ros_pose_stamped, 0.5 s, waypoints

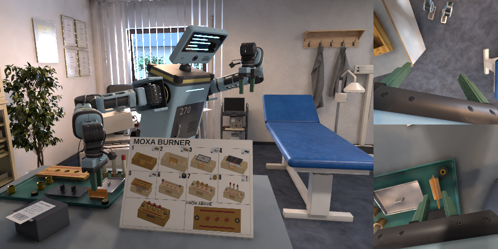R 191 -714 62, -1 0 -100, 46 -89 0, 29. L 428 60 373, 0 0 -100, 0 100 0, 110. Base. Camera 1073 -1267 512, -61 77 -21, 79 62 -1
right_pose: {position: {x: 0.1912, y: -0.7140, z: 0.0621}, orientation: {x: 0.971, y: 0.239, z: -0.005, w: 0.000}}
right_gripper: {position: 0.0289}
left_pose: {position: {x: 0.4279, y: 0.0604, z: 0.3734}, orientation: {x: 0.000, y: -1.000, z: 0.001, w: 0.000}}
left_gripper: {position: 0.1100}
base: {forward: 0.0000, left: 0.0000, turn_left: 0.000}

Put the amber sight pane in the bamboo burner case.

right_pose: {position: {x: 0.1898, y: -0.7144, z: 0.0366}, orientation: {x: 0.970, y: 0.242, z: -0.004, w: 0.000}}
left_pose: {position: {x: 0.4280, y: 0.0603, z: 0.3734}, orientation: {x: 0.000, y: -1.000, z: 0.001, w: 0.000}}
